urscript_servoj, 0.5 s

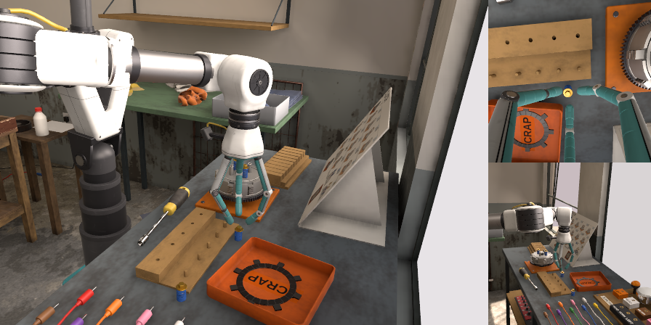R joints 111 45 -106 114 99 -81 8, 564 -170 57, 0 0 -100, 51 86 0, 30, tips 0 -21 200, 18 11 200, -18 11 200. Torso joints 296. Base. Camera 848 -803 482, -37 84 -40, 91 42 4
servoj([1.9422, 0.7767, -1.8578, 1.9815, 1.7273, -1.4198, 0.1320])
rq_move(211)
set_thumb([0.000, -0.021, 0.200])
set_index([0.018, 0.011, 0.200])
set_middle([-0.018, 0.011, 0.200])
set_torso([0.296])
set_base([0.000, 0.000, 0.0000])

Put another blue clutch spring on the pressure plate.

servoj([1.9181, 0.7866, -1.8636, 1.9875, 1.6931, -1.4020, 0.0508])
set_index([0.019, 0.011, 0.200])
set_middle([-0.019, 0.011, 0.200])
set_base([0.000, 0.000, -0.0002])
